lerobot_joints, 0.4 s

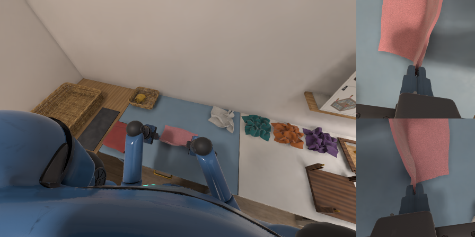R joints -40 -5 124 -4 -98 -54, 385 16 912, 33 18 -93, 94 0 34, 3. L joints 14 -15 133 15 -101 -100, 385 232 913, 33 -18 -93, -94 0 -34, 4. Torso joints 696. Base. Camera 97 19 1610, 54 15 -83, 27 -96 0
{"right_j1.pos": -39.7, "right_j2.pos": -4.9, "right_j3.pos": 124.3, "right_j4.pos": -4.4, "right_j5.pos": -97.7, "right_j6.pos": -53.5, "right_grip.pos": 3, "left_j1.pos": 13.5, "left_j2.pos": -15.0, "left_j3.pos": 133.5, "left_j4.pos": 14.7, "left_j5.pos": -101.4, "left_j6.pos": -100.2, "left_grip.pos": 5, "t1.pos": 696.3, "forward.pos": 0.0, "left.pos": 0.0, "turn_left.pos": 0.0}

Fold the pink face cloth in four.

{"right_j1.pos": -36.1, "right_j2.pos": -1.0, "right_j3.pos": 121.0, "right_j4.pos": -2.1, "right_j5.pos": -100.2, "right_j6.pos": -55.3, "right_grip.pos": 0, "left_j1.pos": 11.5, "left_j2.pos": -9.0, "left_j3.pos": 129.2, "left_j4.pos": 13.8, "left_j5.pos": -105.2, "left_j6.pos": -98.4, "left_grip.pos": 7, "t1.pos": 696.3, "forward.pos": 0.0, "left.pos": -0.2, "turn_left.pos": 0.0}
